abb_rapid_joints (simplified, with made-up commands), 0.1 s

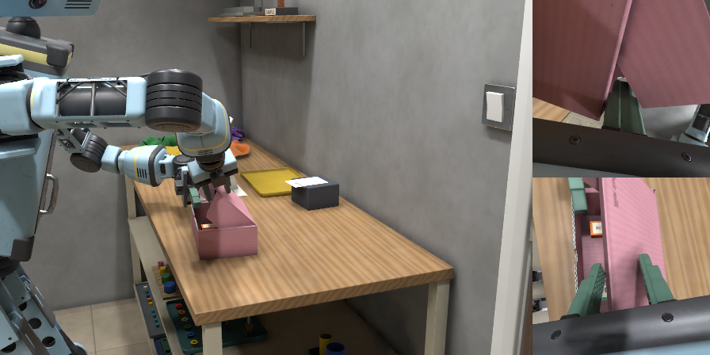R joints 111 31 -115 107 81 -30 -16, 472 -15 150, 20 57 -79, 96 3 27, 41. L joints 38 38 -39 90 119 -60 5, 435 104 86, 1 -97 -23, 2 -23 97, 0. Torso joints 482. Base. Camera 216 -1397 572, 26 93 -27, 96 -27 -2
T_ROB_R: MoveAbsJ [110.9,31.0,-115.2,107.2,80.9,-29.9,-16.1], v10, fine, tool0;
T_ROB_R: g_MoveTo 40.8;
T_ROB_L: MoveAbsJ [37.9,37.6,-38.7,89.8,118.9,-59.6,4.7], v10, fine, tool0;
T_ROB_L: g_MoveTo 0.0;
Set_torso [481.5];
Set_base [0.0,0.0,0.0];

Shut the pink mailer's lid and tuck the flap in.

T_ROB_R: MoveAbsJ [107.0,32.8,-112.5,110.7,59.4,-31.5,-4.5], v200, fine, tool0;
T_ROB_R: g_MoveTo 34.4;
T_ROB_L: MoveAbsJ [38.0,37.5,-38.7,89.7,119.0,-59.7,4.7], v30, fine, tool0;
